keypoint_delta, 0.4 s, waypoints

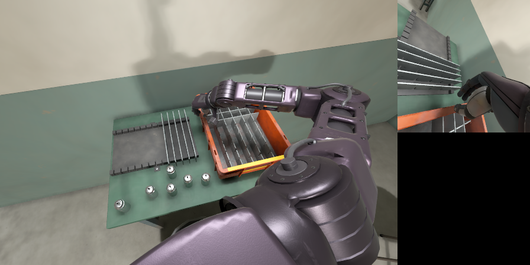R 10 503 429, 10 97 20, -88 -1 48, 14, tips 13 26 105, 20 52 105, 6 53 105, -8 34 55, -18 32 50. Base. Head -33 56. Camera 660, 0 83 56, 100 0 0

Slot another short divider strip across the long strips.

R434511469487499517470500488t500499500i500500500m500500500r500500500l501500499 B500500500 E501500
